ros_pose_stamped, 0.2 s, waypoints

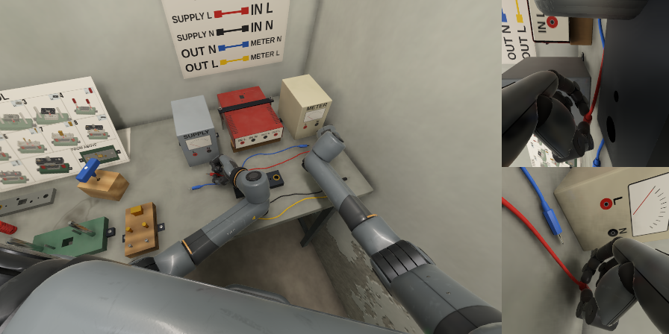R 716 -179 17, 30 -51 -81, 93 34 13, 0, tips 16 33 107, 25 55 109, 6 44 73, -13 40 65. L 489 228 21, -11 77 -63, -95 -27 -17, 0, tips 16 -35 108, 25 -56 109, 6 -44 69, -13 -40 61. Base. Head 12 55. Camera 121 15 635, 56 12 -82, 21 -98 0
right_pose: {position: {x: 0.7159, y: -0.1787, z: 0.0168}, orientation: {x: 0.560, y: 0.768, z: -0.125, w: 0.283}}
right_gripper: {position: 0.0000}
right_thumb: {thumb_x: 0.0161, thumb_y: 0.0333, thumb_z: 0.1070}
right_index: {index_x: 0.0247, index_y: 0.0552, index_z: 0.1087}
right_middle: {middle_x: 0.0056, middle_y: 0.0440, middle_z: 0.0729}
right_ring: {ring_x: -0.0132, ring_y: 0.0404, ring_z: 0.0646}
left_pose: {position: {x: 0.4888, y: 0.2277, z: 0.0207}, orientation: {x: -0.742, y: 0.514, z: 0.291, w: 0.318}}
left_gripper: {position: 0.0000}
left_thumb: {thumb_x: 0.0155, thumb_y: -0.0348, thumb_z: 0.1078}
left_index: {index_x: 0.0248, index_y: -0.0561, index_z: 0.1090}
left_middle: {middle_x: 0.0056, middle_y: -0.0440, middle_z: 0.0690}
left_ring: {ring_x: -0.0132, ring_y: -0.0404, ring_z: 0.0608}
base: {forward: 0.0000, left: 0.0000, turn_left: 0.000}
head: {pan: 0.207, tilt: 0.956}

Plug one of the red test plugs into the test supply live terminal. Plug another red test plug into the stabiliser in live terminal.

right_pose: {position: {x: 0.7162, y: -0.1776, z: 0.0292}, orientation: {x: 0.560, y: 0.768, z: -0.125, w: 0.284}}
right_thumb: {thumb_x: 0.0188, thumb_y: 0.0438, thumb_z: 0.1025}
right_index: {index_x: 0.0237, index_y: 0.0457, index_z: 0.1022}
right_middle: {middle_x: 0.0056, middle_y: 0.0440, middle_z: 0.0701}
right_ring: {ring_x: -0.0132, ring_y: 0.0404, ring_z: 0.0617}
left_pose: {position: {x: 0.4886, y: 0.2287, z: 0.0326}, orientation: {x: -0.742, y: 0.514, z: 0.291, w: 0.318}}
left_thumb: {thumb_x: 0.0190, thumb_y: -0.0488, thumb_z: 0.1003}
left_index: {index_x: 0.0238, index_y: -0.0432, index_z: 0.1004}
left_middle: {middle_x: 0.0056, middle_y: -0.0440, middle_z: 0.0660}
left_ring: {ring_x: -0.0132, ring_y: -0.0404, ring_z: 0.0587}
base: {forward: -0.0002, left: 0.0000, turn_left: 0.000}
head: {pan: 0.206, tilt: 0.955}
